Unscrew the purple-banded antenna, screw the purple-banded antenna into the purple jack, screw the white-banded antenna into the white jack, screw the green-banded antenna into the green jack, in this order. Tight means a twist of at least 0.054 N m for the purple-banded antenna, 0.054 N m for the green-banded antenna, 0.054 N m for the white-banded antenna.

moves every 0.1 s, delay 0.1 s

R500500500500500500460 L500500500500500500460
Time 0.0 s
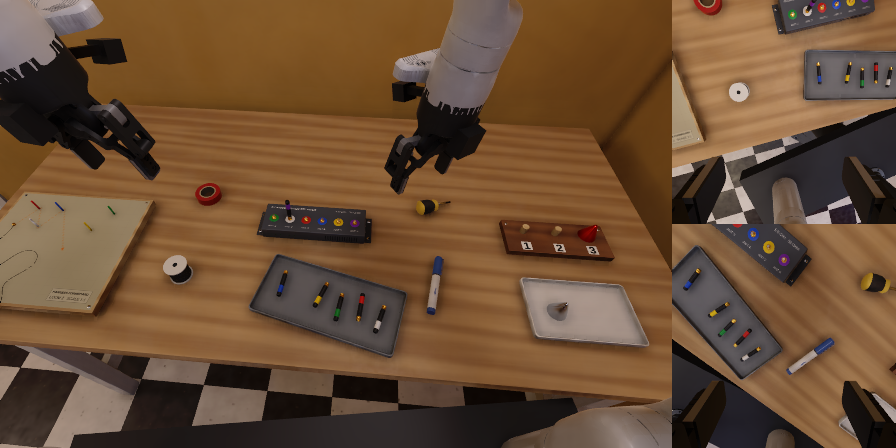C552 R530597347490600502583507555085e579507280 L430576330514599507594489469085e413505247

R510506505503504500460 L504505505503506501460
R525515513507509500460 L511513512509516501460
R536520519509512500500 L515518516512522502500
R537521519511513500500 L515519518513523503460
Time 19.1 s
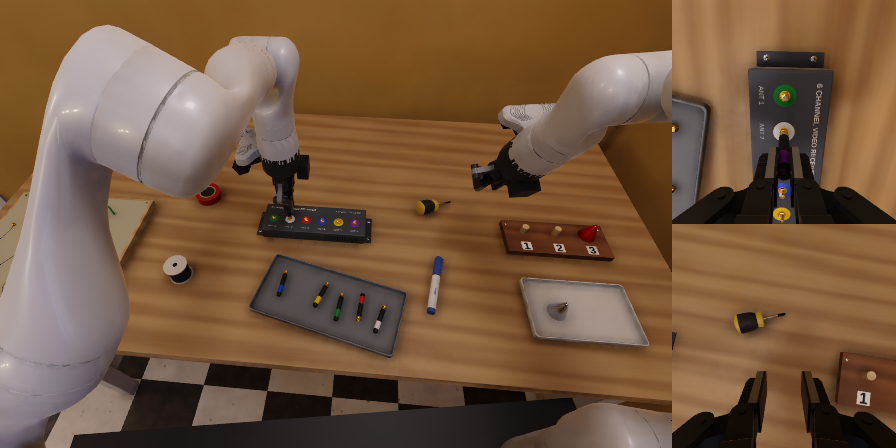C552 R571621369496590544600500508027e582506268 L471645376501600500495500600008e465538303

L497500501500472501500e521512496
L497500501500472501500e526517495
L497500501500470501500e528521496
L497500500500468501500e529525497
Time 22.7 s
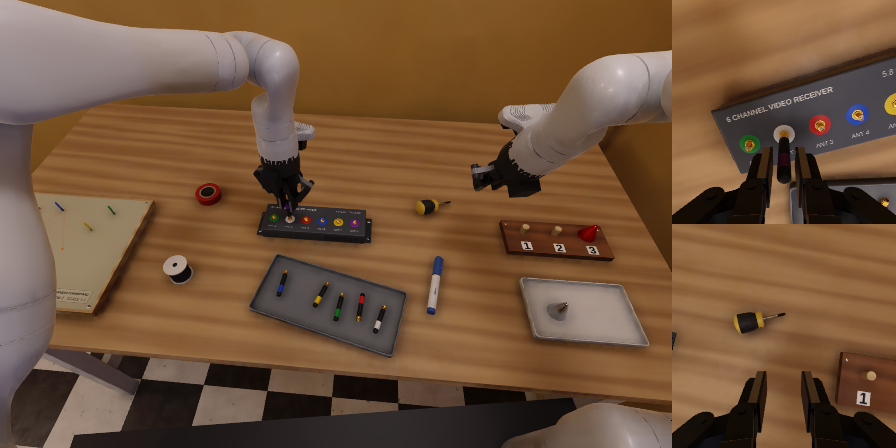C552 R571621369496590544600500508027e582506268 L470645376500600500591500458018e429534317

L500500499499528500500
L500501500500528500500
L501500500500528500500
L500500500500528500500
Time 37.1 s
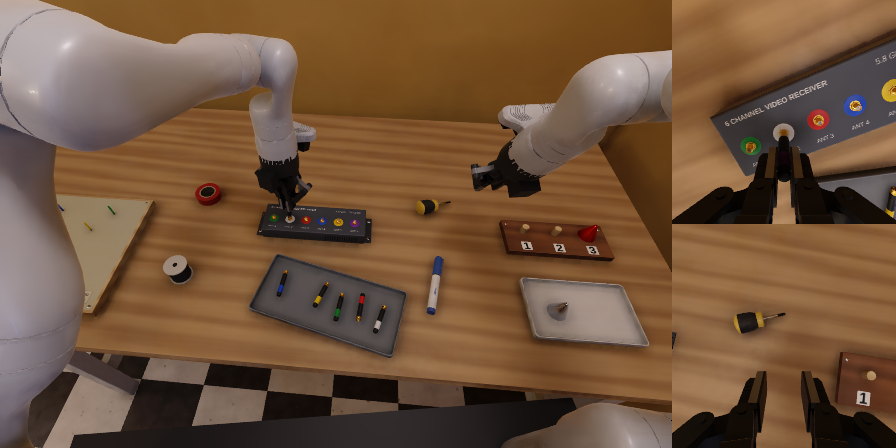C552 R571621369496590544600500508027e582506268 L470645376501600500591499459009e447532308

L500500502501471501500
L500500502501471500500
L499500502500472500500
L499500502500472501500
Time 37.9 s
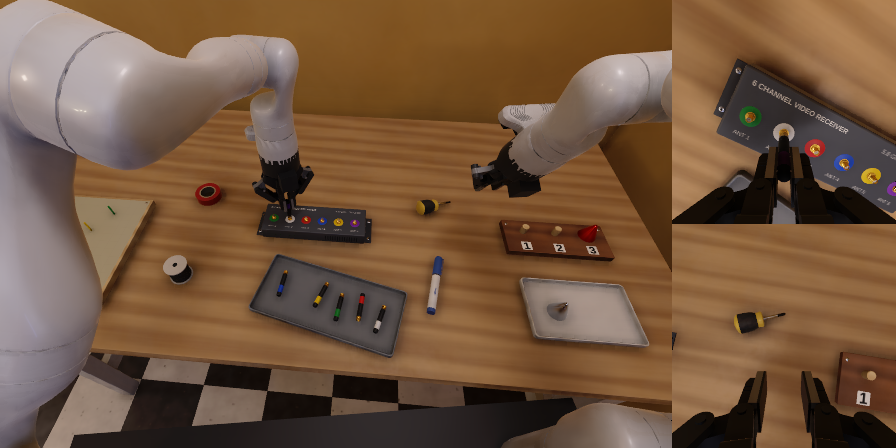C552 R571621369496590544600500508027e582506268 L470645376501600499589500546009e455534306

L499500502500472501500
L499500502500472500500
L499500501501472501500
L499500501500472501500
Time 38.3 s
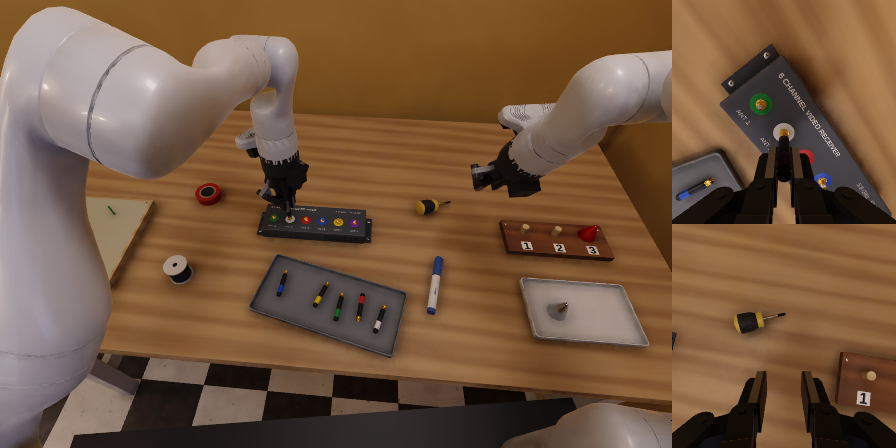C552 R571621369496590544600500508027e582506268 L470645376501600500560500580009e459535304

L499500501500472500500
L499500501500472500500
L499500501500472501500e512506498
L499500501500473501500e512506498
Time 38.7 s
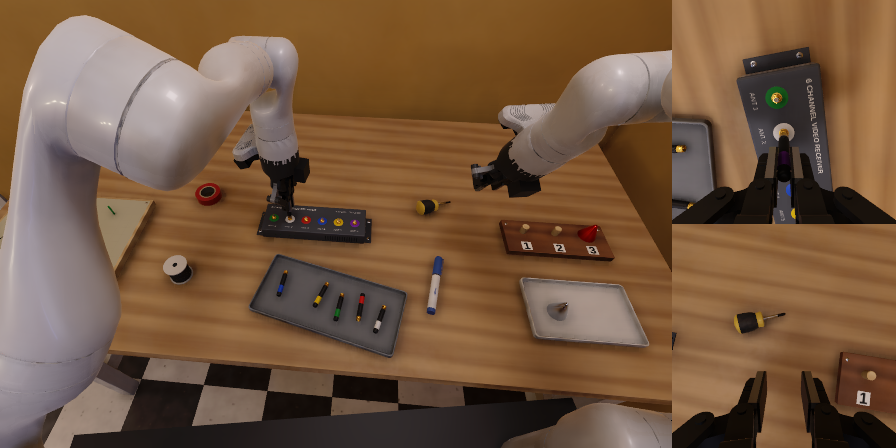C552 R571621369496590544600500508027e582506268 L470645376501600500520500598009e462536303

L498500501500473500500e511506498
L498500501500472500500e517510497
L498500501500472501500e523515496
L499500501500472501500e526519496
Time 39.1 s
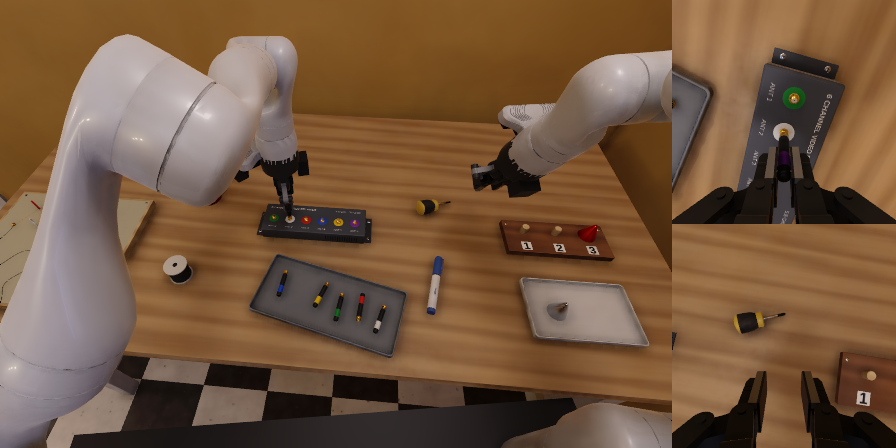C552 R571621369496590544600500508027e582506268 L470645376501600500476500597009e469539302

L498500500500470501500e529523496
L498500500500468501500e530527497
L499500500500468501510e528529499
L499500500499479501509e517521501
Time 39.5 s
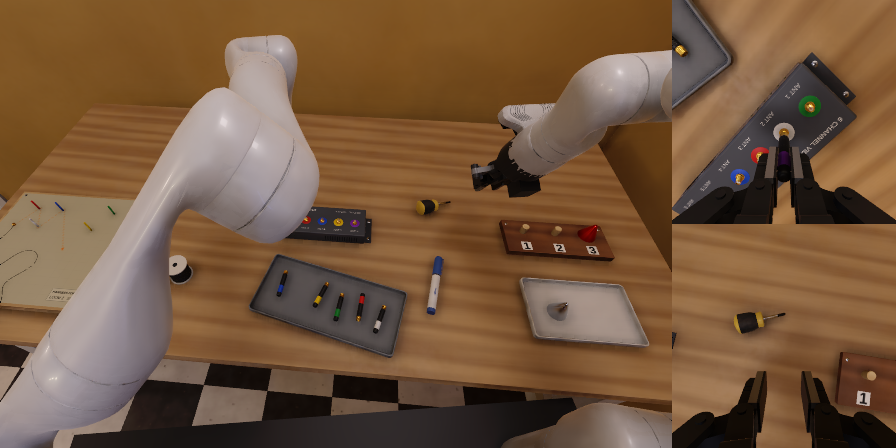C552 R571621369496590544600500508027e582506268 L470645376501600500434500576009e481549300

hold
hold
L499502499500502501500
L499502499500514501500e490489500
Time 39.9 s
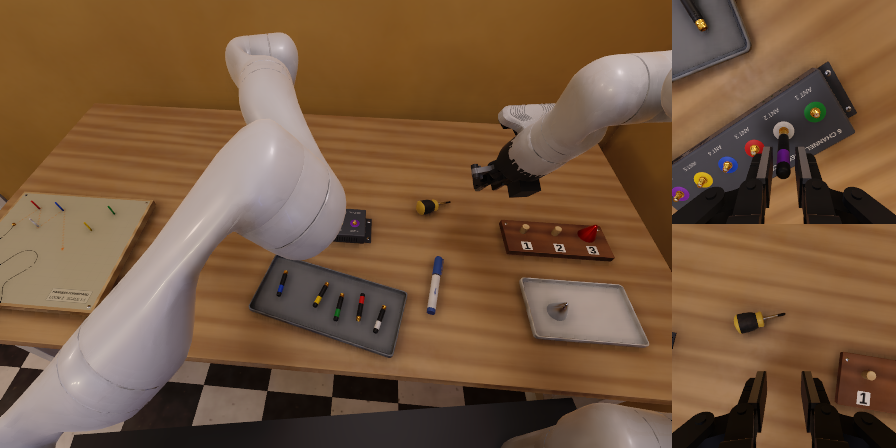C552 R571621369496590544600500508027e582506268 L470644376501600500422500562018e485554300

L500501499499527500500e477476502
L498499501500533500500e470472503
L500499500500536500500e468473503
L501499499500537500500e466475505
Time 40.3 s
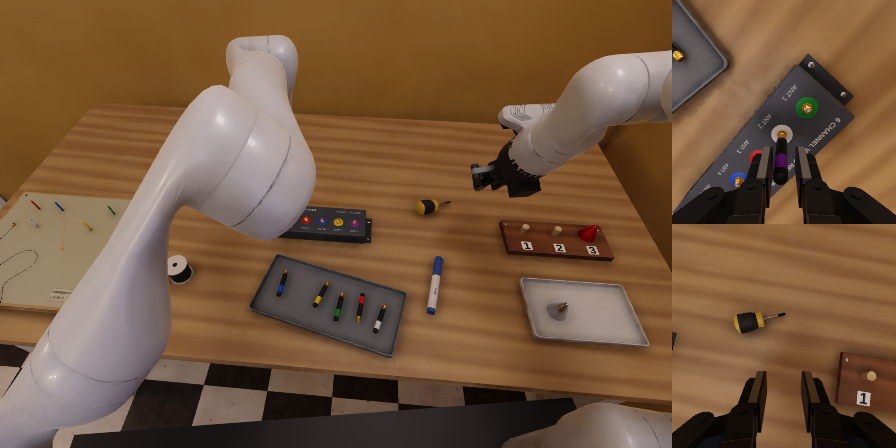C552 R571621369496590544600500508027e582506268 L470645376500600500447500585018e477546301

L500499500500538500500e465478506
L500499500501538500500e464481508
L501499500501537500500e464485509
L500499500500537500500e465489511
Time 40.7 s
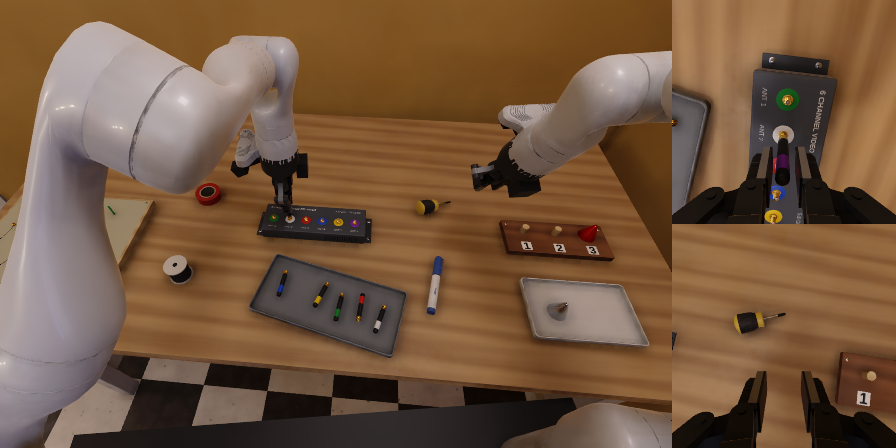C552 R571621369496589544600500508027e582506268 L470645376500600500504500600018e461536304

L500500500500538500500e465492512
L500500500500538499500e465494512
L501500499500536499500e468497512
L501499500500532500500e476499509
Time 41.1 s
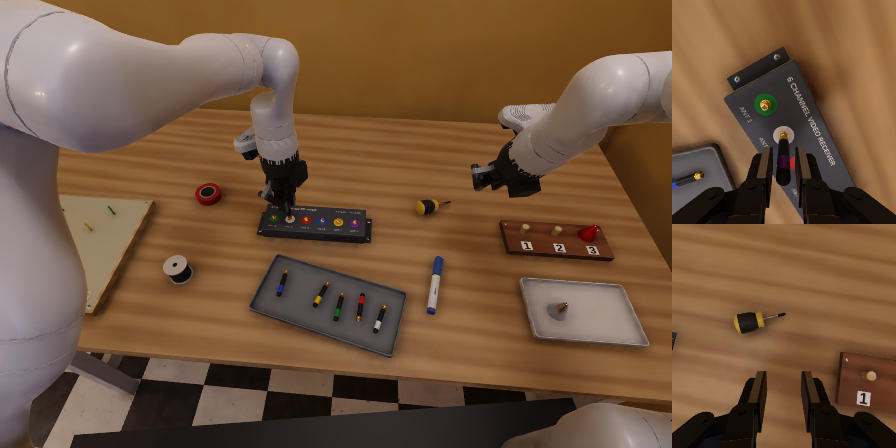C552 R571621369496589545600500508027e582506268 L470645376500600500560500580018e446532309

L501499500500529500500
L500501500500528500500
L499502499500528500500
L500500499500528500500
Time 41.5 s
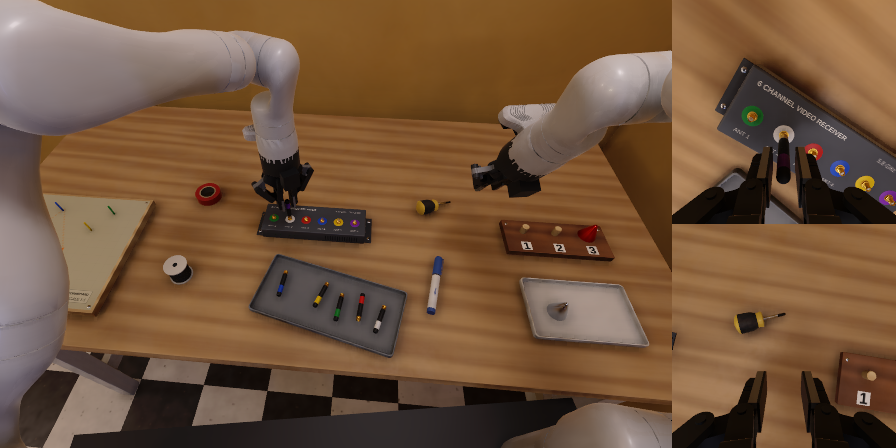C552 R571621369496589544600500508027e582506268 L470645377500600500592500539018e437532313

L500500500499528500500
L500500500499528500500
L501501499500528499500
L500500500500528499500
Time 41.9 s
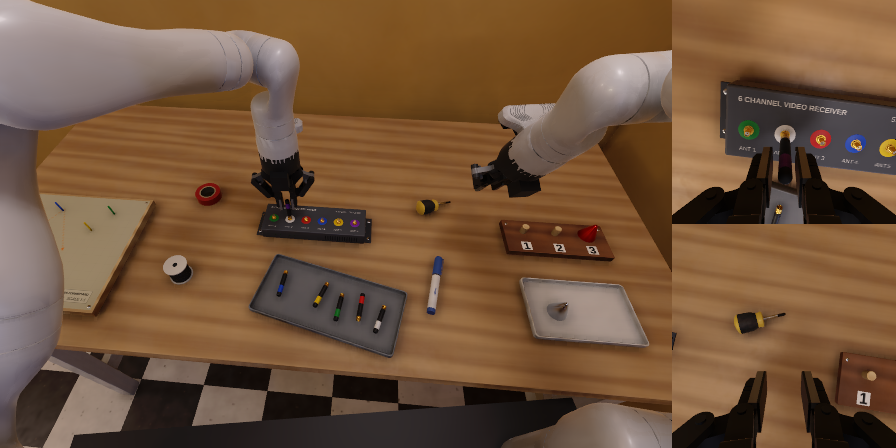C552 R571621369496590544600500508027e582506268 L470645376499600500600501500018e435533314

L499500501500528500500
L500500500500528500500
L501500500500529500500
L500500500500529500500
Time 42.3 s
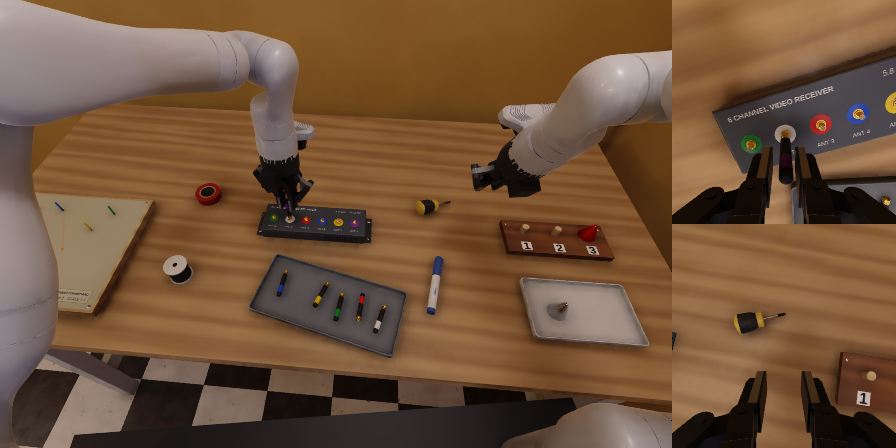C552 R571621369496590544600500508027e582506268 L470645376500600500590500457018e431534316

L500501500500528500500
L500500500500528500500
L500500500500528500500
L500500500500528500500
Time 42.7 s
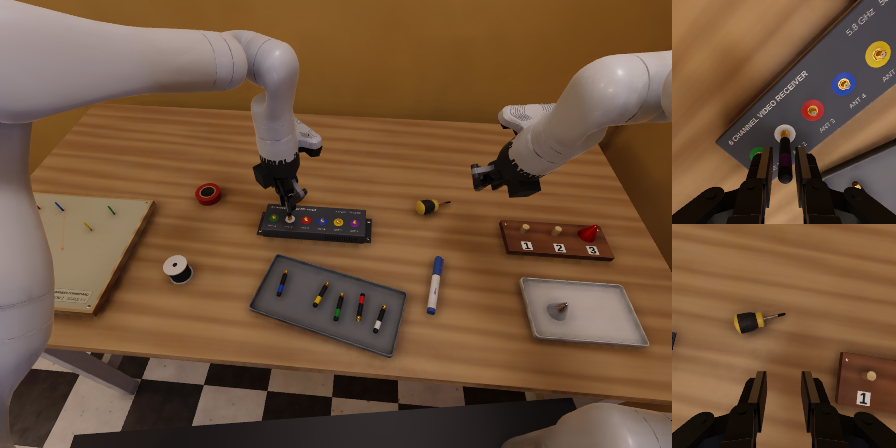C552 R571621369496590544600500508027e582506268 L470645376500600500563500422018e427535318

L500500500500529500500
L500500500500529500500
L500500500500528500500
L500500500500528500500
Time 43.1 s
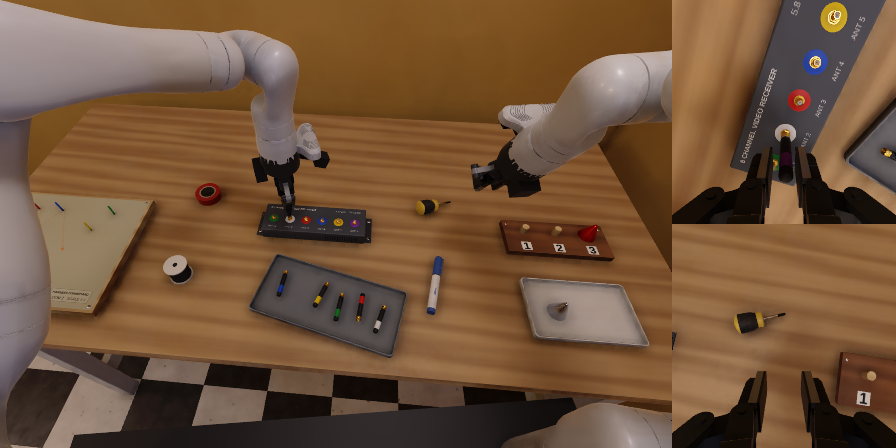C552 R571621369496590544600500508027e582506268 L470645376500600500522500402018e424536319

L500501500499528500500
L500500500499528500500
L499501500500528500500e487507508
L500500500500528500500e481511511
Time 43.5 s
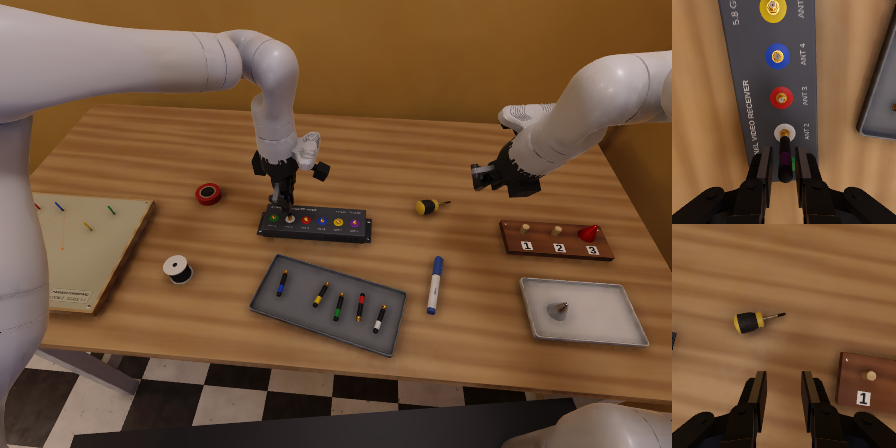C552 R571621369496590544600500508027e582506268 L470645376500600500478500402018e421538322

L500500500500529500500e479517515
L500500500500532500500e476522518
L500500500500534500500e476526519
L500501500500528500500e482523516
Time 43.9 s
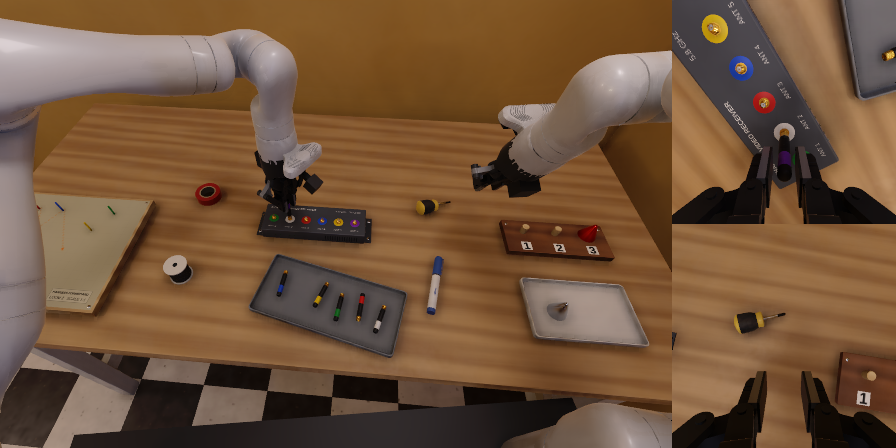C552 R571621369496589544600500508027e582506268 L470645376500600500436500423018e411545328

L500501500500513500500
hold
hold
L500500500500500500488
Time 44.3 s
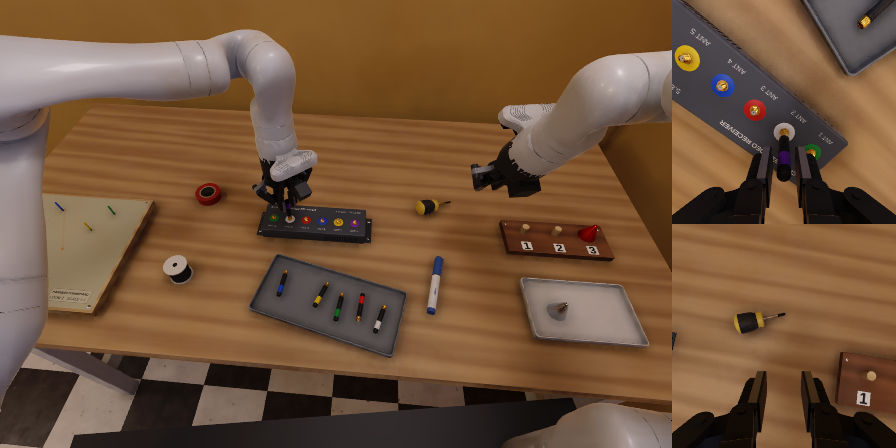C552 R571621369496589544600500508027e582506268 L470645376500600500419500442018e406551332

hold
hold
hold
hold
hold
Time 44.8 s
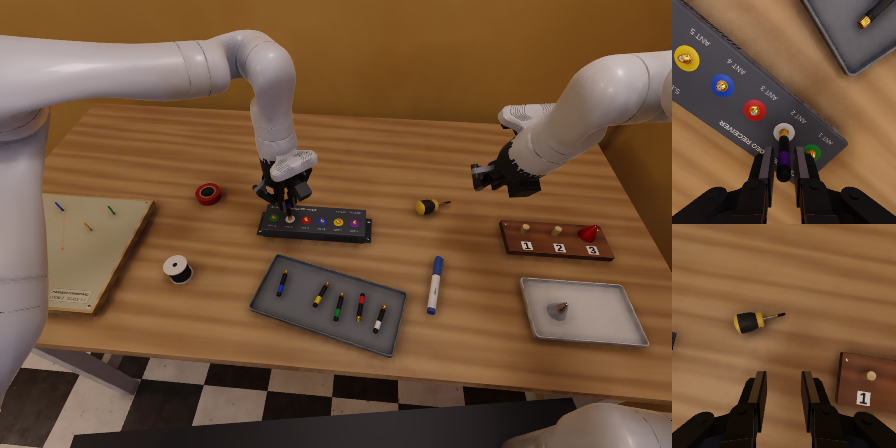C552 R571621369496590544600500508027e582506268 L470645376500600500419500442010e406551332

hold
hold
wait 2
L500500500499485500500e510489493
L500500500499469500500e520477484
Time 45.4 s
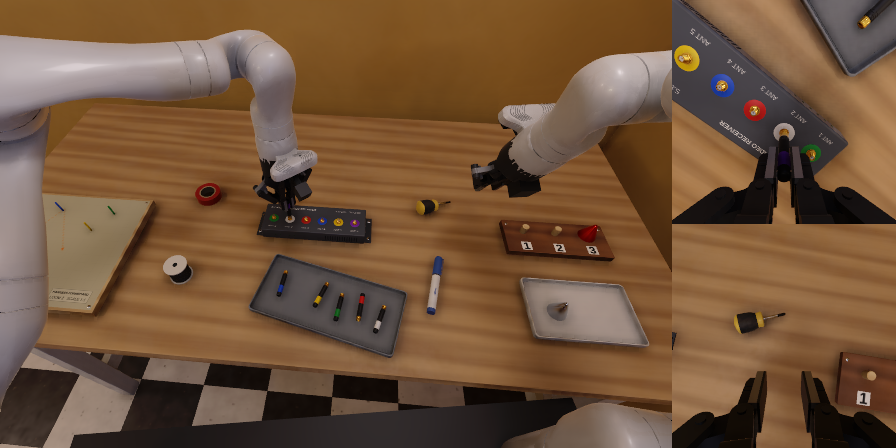C552 R571621369496590544600500508027e582506268 L470645376500600500421500439009e406551332

L500500500500464500500e525474480
L500500500501463501500e529475479
L500500500501462501500e532478479
L500500500501461501500e533481479
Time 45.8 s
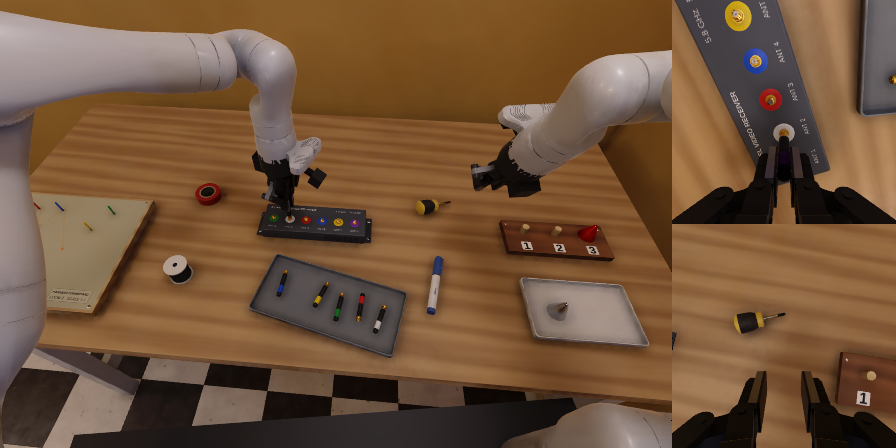C552 R571621369496590544600500508027e582506268 L470645376501600499466500406009e416540324

L500500500500462501500e534485481
L500499500500463501500e535489482
L500499501501465501500e533492483
L500499501501468501500e530495485
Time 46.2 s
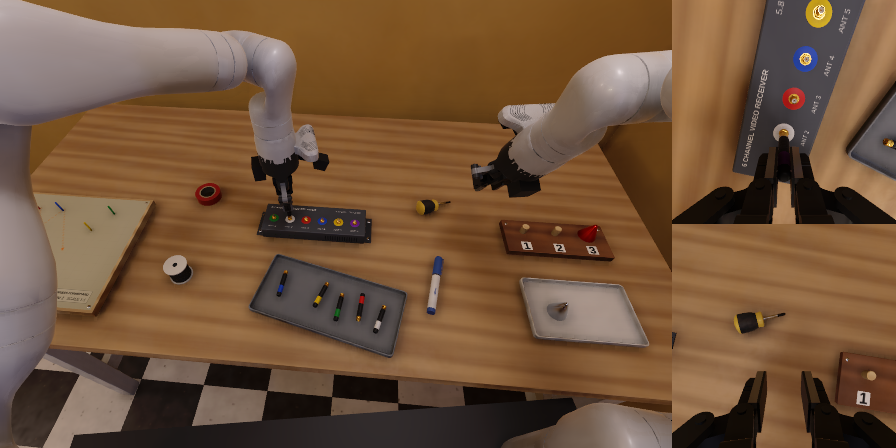C552 R571621369496590544600500508027e582506268 L470645376501600499525499403009e431533316

L500499501500471501500e528498488
L500499501500472501500e524499490
L500499501501472501500
L500499501501472501500
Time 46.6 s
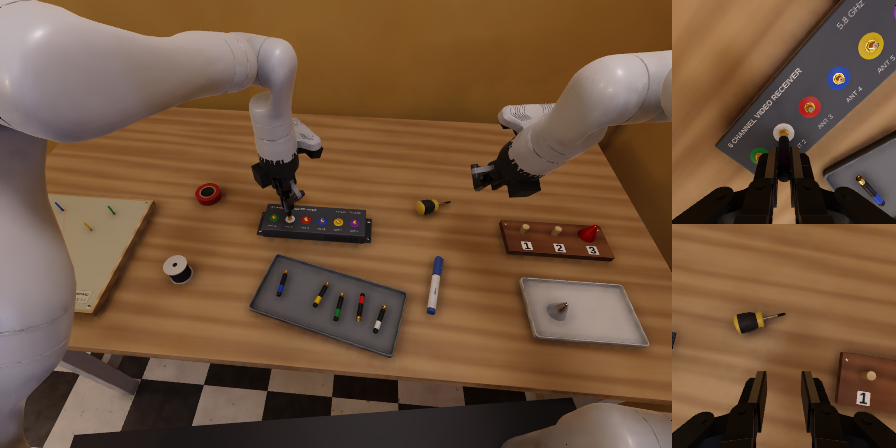C552 R571621369496590544600500508027e582506268 L470645376501600500566499425009e442532310

L500499502500472501500
L500499502500472501500
L500498501500471500500
L500498501501472500500
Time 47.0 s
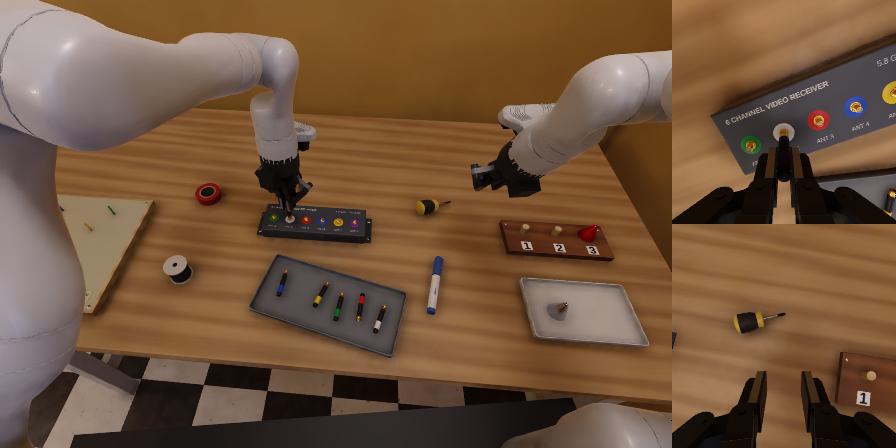C552 R571621369496590544600500508027e582506268 L470645376500600499592500461009e447532309

L500498502501472501500
L500498502500472500500
L499498502500472500500
L499498502500471501500
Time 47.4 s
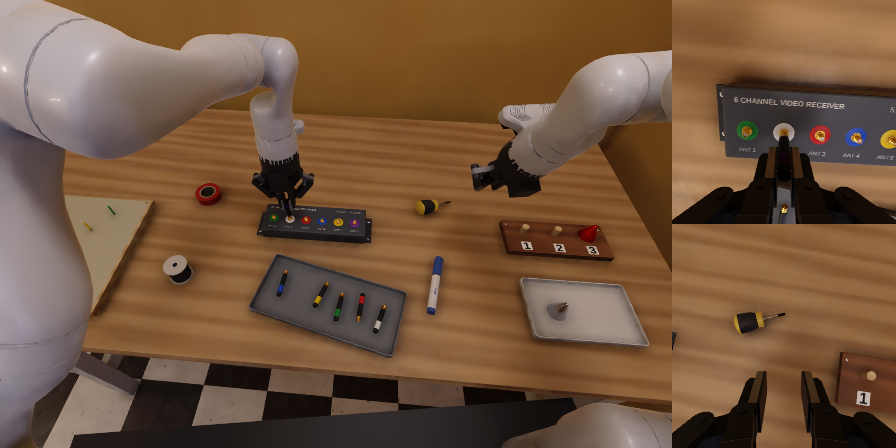C552 R571621369496590544600500508027e582506268 L470645376500600499599500510009e451533307

L499498502501471501500
L499498502501472500500
L499498502500472500500
L499498502500472501500
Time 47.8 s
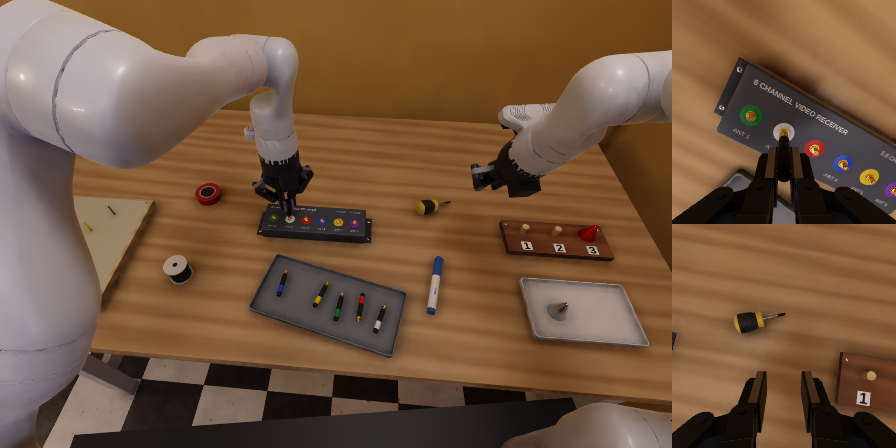C552 R571621369496590544600500508027e582506268 L470645376501600499588500548009e454533306

L499498501501472501500
L499498501501472500500
L499497502500472500500e511504497
L499497502500471501500
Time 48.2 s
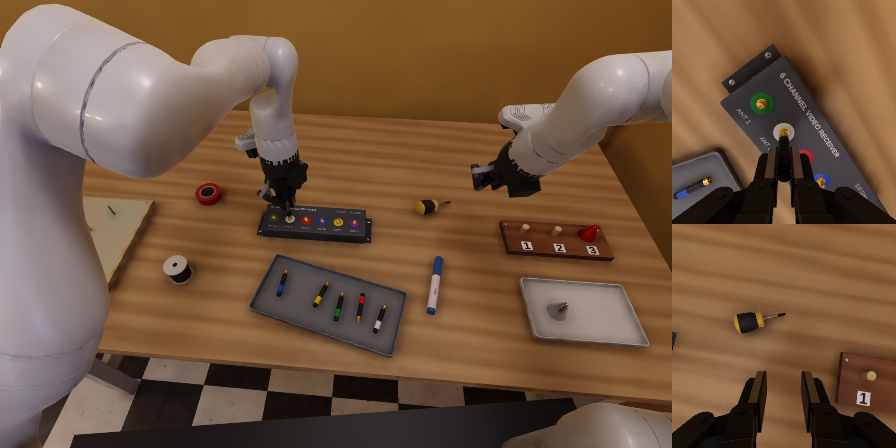C552 R571621369496590544600500508027e582506268 L470645376501600500559500581009e458534304

L499497501500472501500
L499497501500472500500
L499497501500472500500
L499497501500473501500
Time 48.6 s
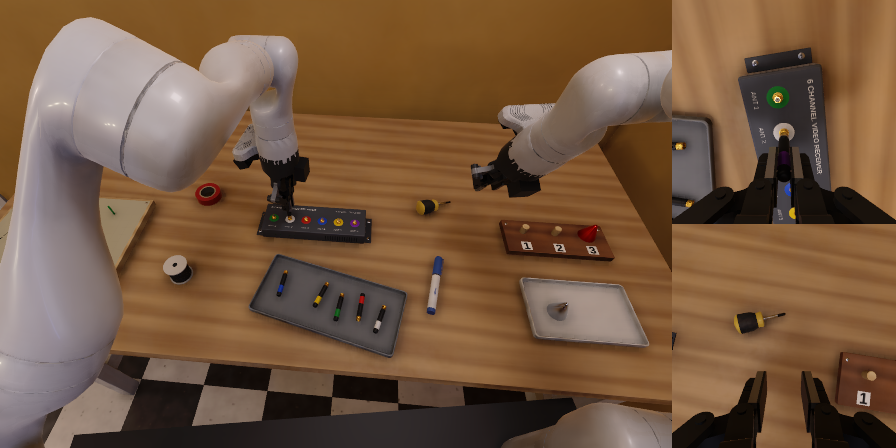C552 R571621369496590544600500508027e582506268 L470645376501600500518500598009e462536303

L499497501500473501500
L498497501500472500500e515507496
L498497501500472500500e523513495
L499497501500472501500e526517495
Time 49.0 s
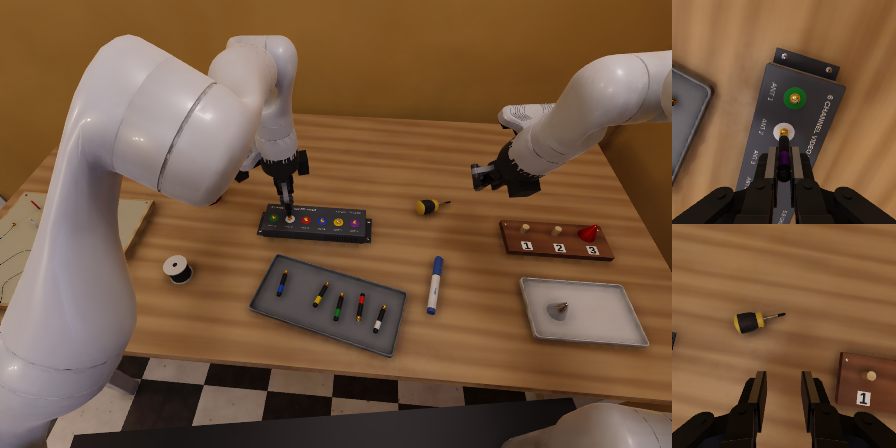C552 R571621369496590544600500508027e582506268 L470645376501600500469501595009e470540301

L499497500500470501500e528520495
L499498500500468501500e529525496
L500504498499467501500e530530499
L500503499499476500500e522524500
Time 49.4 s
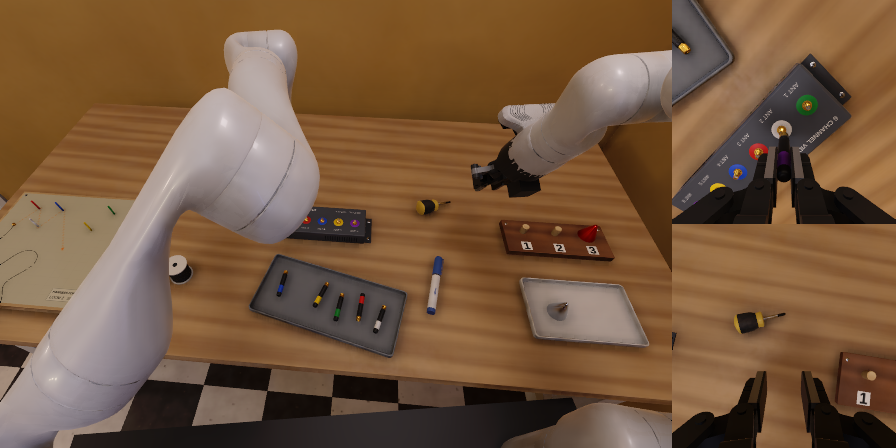C552 R571621369496590544600500508027e582506268 L470643377500600501432500574010e479547300

L500502499499490500500
hold
hold
hold
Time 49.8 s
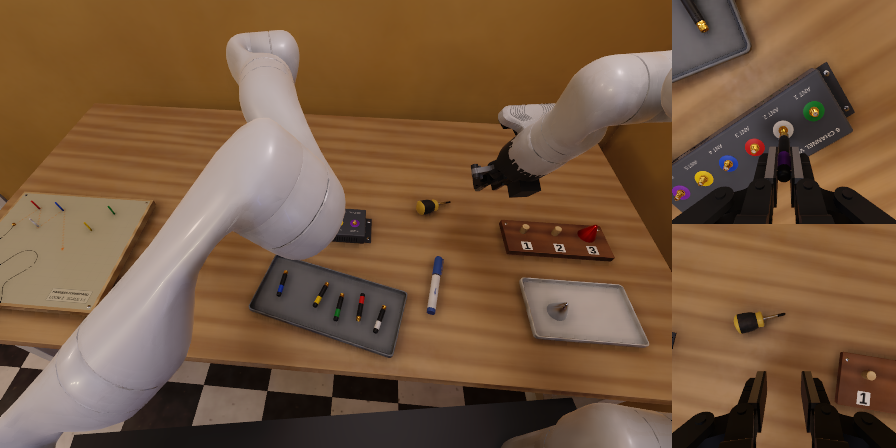C552 R571621369496590544600500508027e582506268 L470644376500600500422500562009e485554300

hold
L508492499500501500500
L520484498500503500500
L535487497500506500500
L543497496500508500500
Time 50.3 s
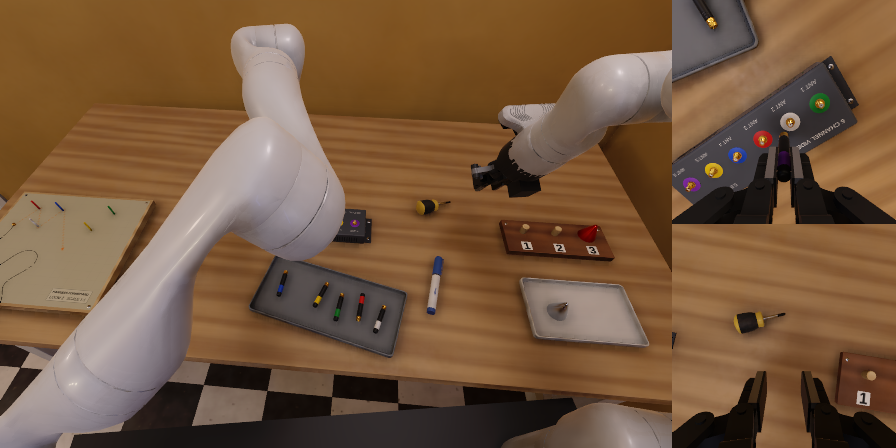C552 R571621369496590544600500508027e582506268 L474640376500600500423500564009e485552299

L549501495500509500500e513511494
L549499496500509500500e512513496
L546501496500509500500
L541503497500508500500
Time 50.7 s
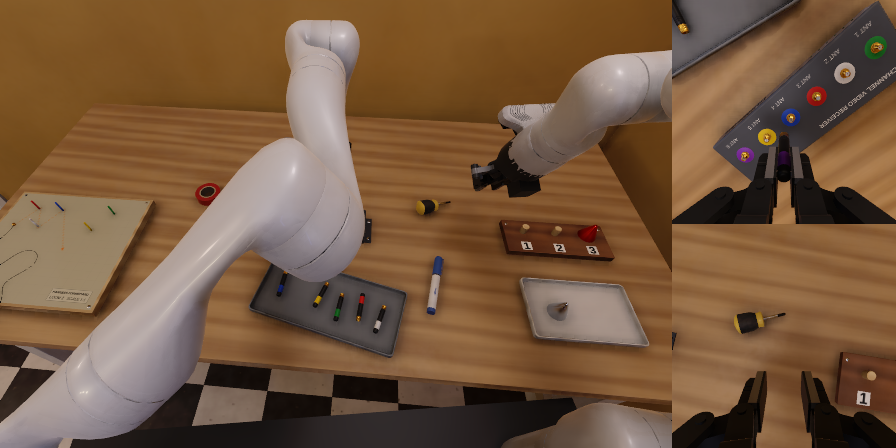C552 R571621369496590544600500508027e582506268 L495639374500600500432500573009e490556296

L528509498
L514514500500501499500
L504511501
hold
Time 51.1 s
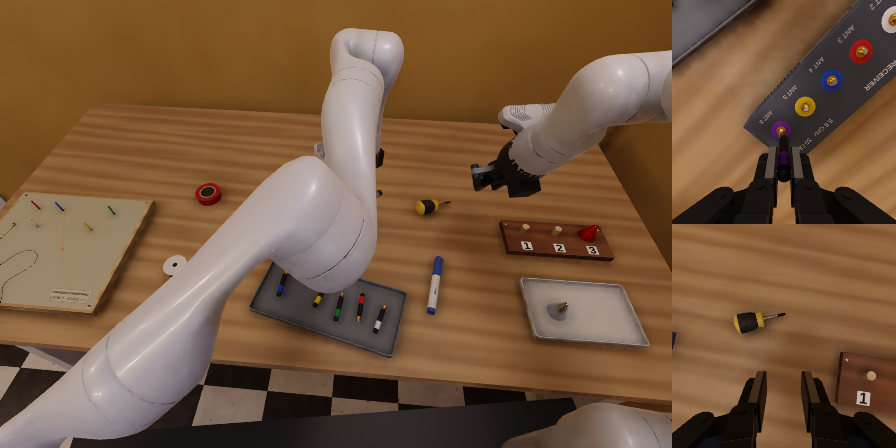C552 R571621369496590544600500508027e582506268 L507642374499600500437500578009e493561297

hold
L500499500
hold
L501500499
L501501499
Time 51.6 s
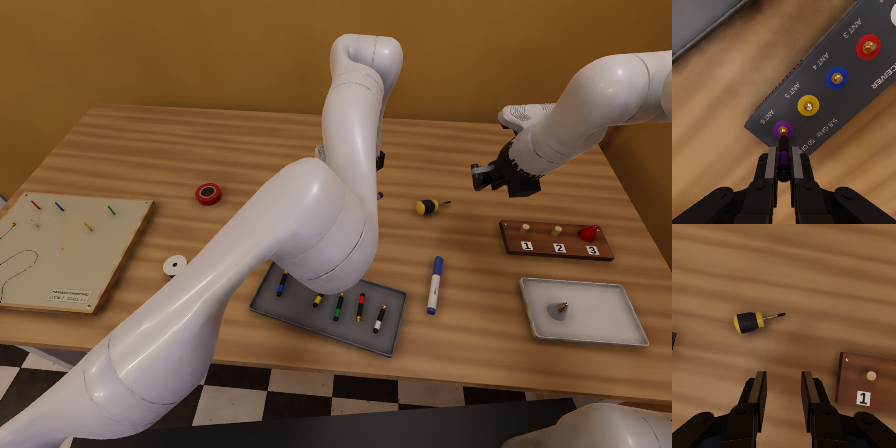C552 R571621369496590544600500508027e582506268 L508643373500600500437500578009e493561297

L501502500
L500503500
L499503500
L500502500
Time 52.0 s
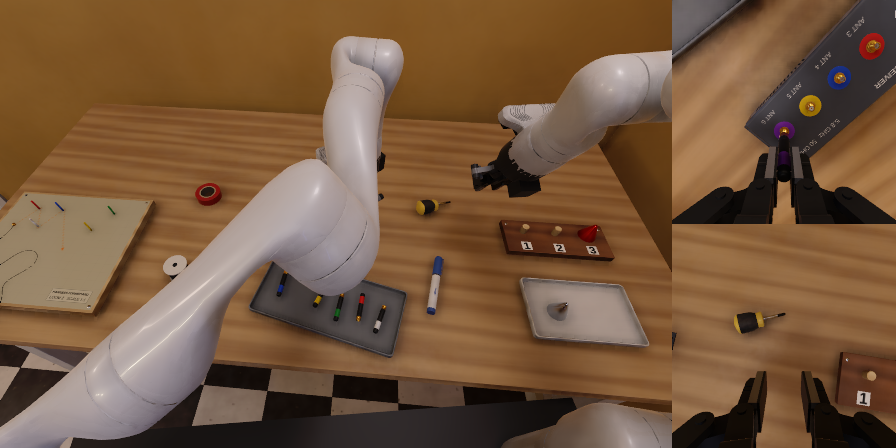C552 R571621369496590544600500508027e582506268 L508644373500600500437500578009e493562296

L500501500
L500501500
hold
hold
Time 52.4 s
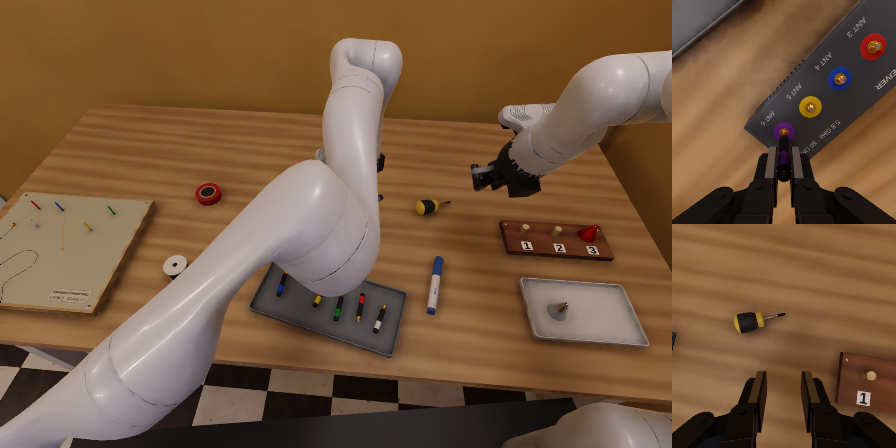C552 R571621369496590544600500508027e582506268 L508645373500600500437500578009e493562296

L500500500500514500500e494493502
L500500500500527500500e486484505
L500500500500531500500e482480507
L500500500500532500500e480481508
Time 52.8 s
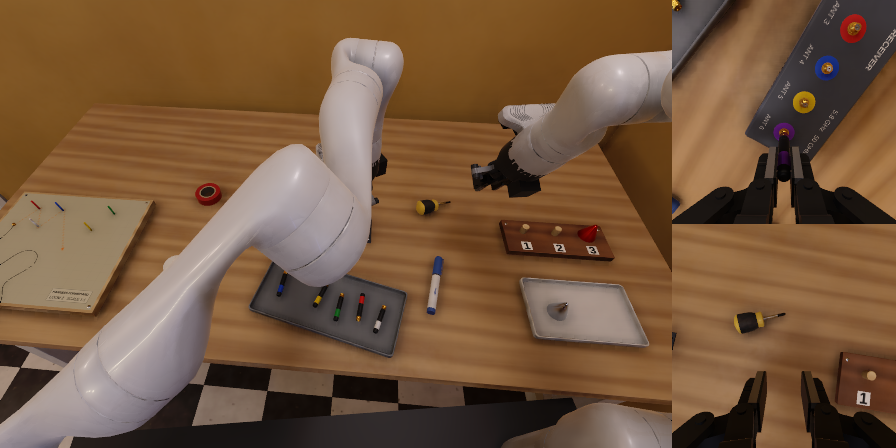C552 R571621369496590544600500508027e582506268 L508645373500600500461500592009e490558297

L500500500500532500500e479482509
L500500500500532500500e477483510
L500500499500533499500e476485512
L500500499499533499500e475487513
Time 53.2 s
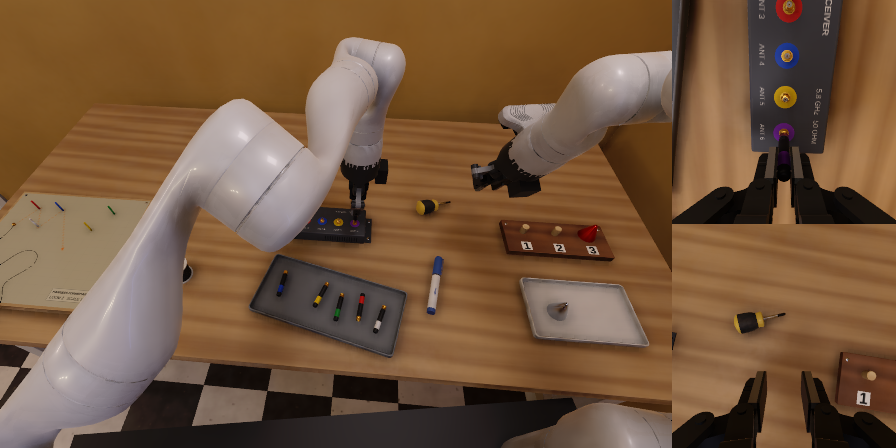C552 R571621369496589544600500508027e582506268 L508645373499600500511500599009e481550301

L500500499499534499500e475489515
L500500499500533499500e475491515
L500500499500530499500e477494514
L500500500499528499500e479497515
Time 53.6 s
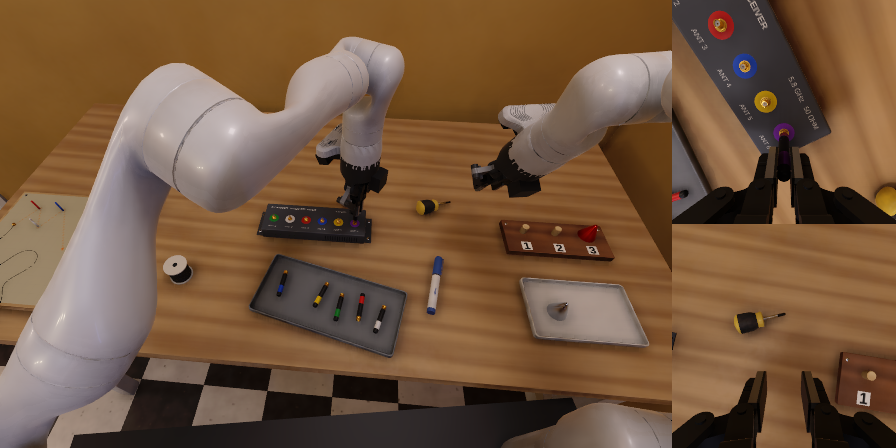C552 R571621369496589544600500508027e582506268 L508645373499600501559500581009e471545307

L500500500499527499500e481499514
L500500499499527499500e487499509
L500500499500527499500e492499506
L500500499500527499500e493500505
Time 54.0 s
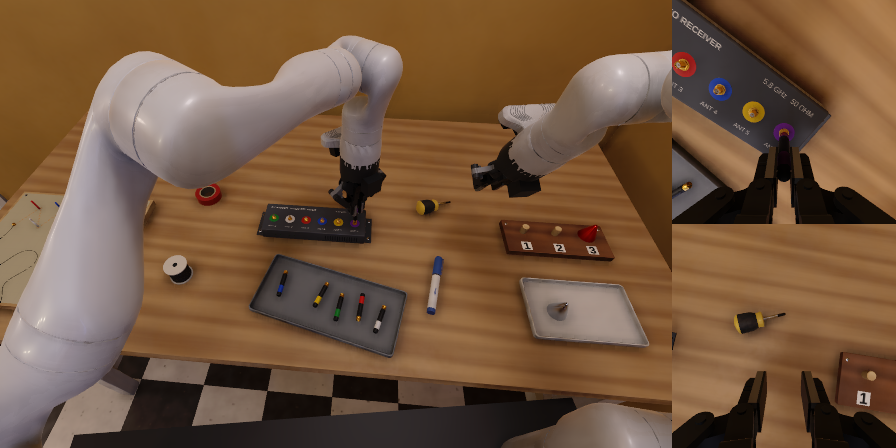C552 R571621369496589544600500508027e582506268 L508645373500600500587500549009e463544312

L500500500499528500500e494501505
L500500500499528500500e494501505
L500500500500527499500e493499504
L500500499500527499500e493499504
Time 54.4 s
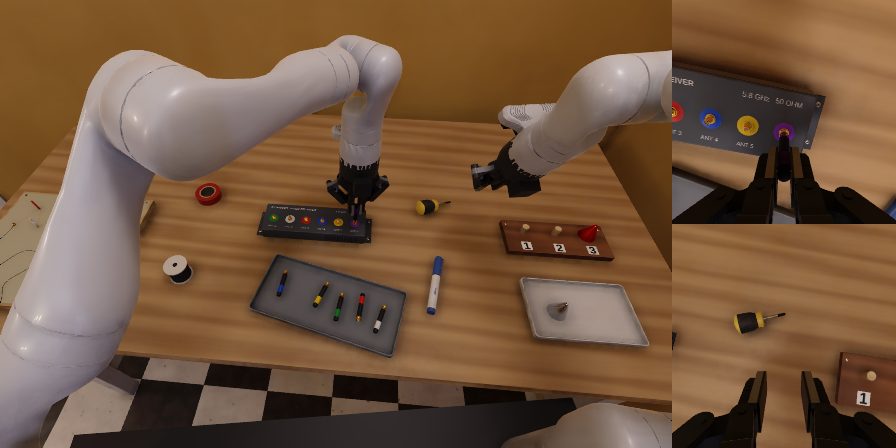C552 R571621369496590544600500508027e582506268 L508645373500600500600500507009e461545314

L500500500500527500500e494501505
L500500500500527500500
L500500500500527499500
L500500500500528499500
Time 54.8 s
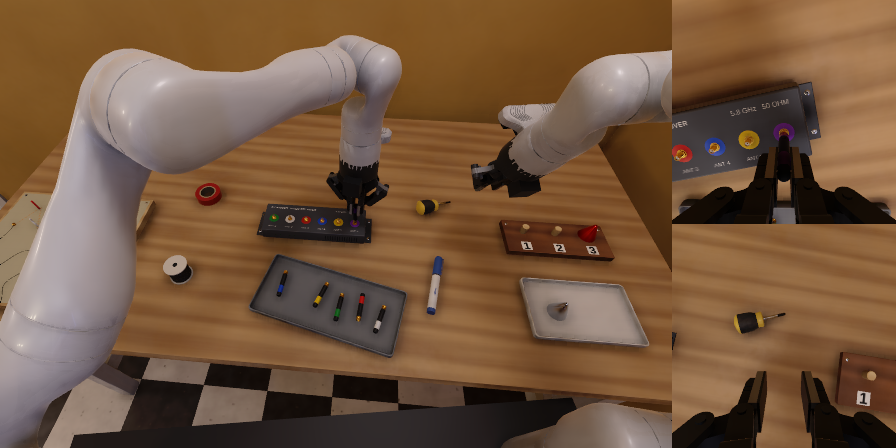C552 R571621369496590544600500508027e582506268 L508645373500600500594500465009e458545315

L500500500500528500500
L500500500500527500500
L500500500500527500500
L500500500500527500500
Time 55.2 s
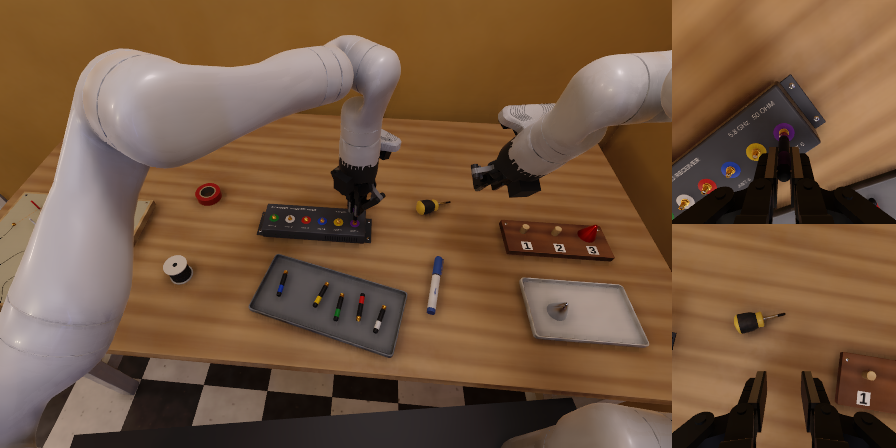C552 R571621369496590544600500508027e582506268 L508645373500600500570500429009e455545317

L500500500500527499500
L500500500500527500500
L500500500500527500500
L500500500500527500500
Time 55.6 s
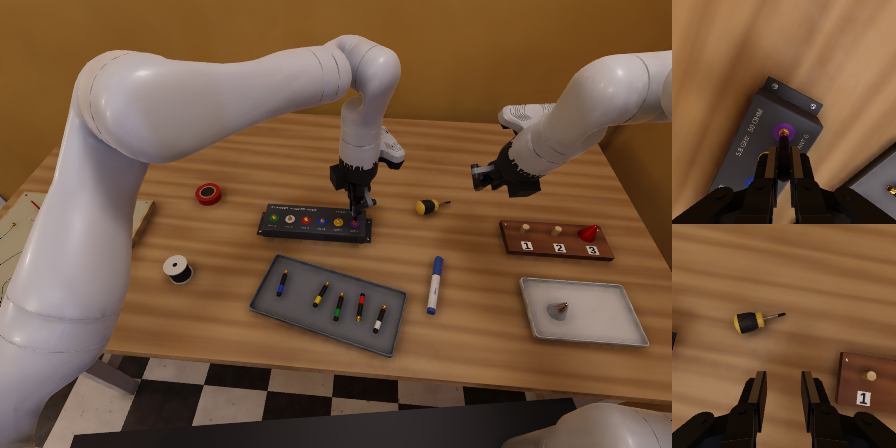C552 R571621369496590544600500508027e582506268 L508645373500600500535500406009e453546319

L500500500500527500500
L500500500499526500500
L500500500500526500500
L500500500500527500500
